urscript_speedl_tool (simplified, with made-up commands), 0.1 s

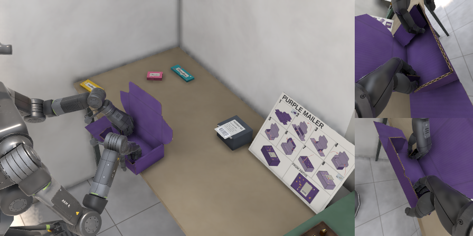R -213 1345 1214, 4 99 -9, 25 8 97, 58, tips 15 10 125, 21 83 125, 4 83 125, -12 83 122, -27 86 109. L -245 1369 1407, 12 97 21, -85 0 52, 0, tips 16 -37 124, 21 -50 123, 5 -49 124, -12 -50 120, -27 -52 109. Base. Camera 2166, 0 67 74, 100 0 0

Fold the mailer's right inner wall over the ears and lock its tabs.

right: speedl(in_tool([-0.038, 0.002, -0.024, -0.16, -0.14, -0.54]), a=5)
right: rq_move(100)
right: set_thumb([0.000, 0.000, 0.000])
right: set_index([0.000, 0.000, 0.000])
right: set_middle([0.000, 0.000, 0.000])
right: set_ring([-0.015, 0.008, 0.005])
right: set_little([0.000, 0.000, 0.000])
left: speedl(in_tool([0.000, 0.000, 0.000, 0.00, 0.00, 0.00]), a=5)
left: rq_move(255)
left: set_thumb([0.000, 0.000, 0.000])
left: set_index([0.000, 0.000, 0.000])
left: set_middle([0.000, 0.000, 0.000])
left: set_ring([0.000, 0.000, 0.000])
left: set_little([0.000, 0.000, 0.000])
set_base([0.000, 0.000, 0.00])
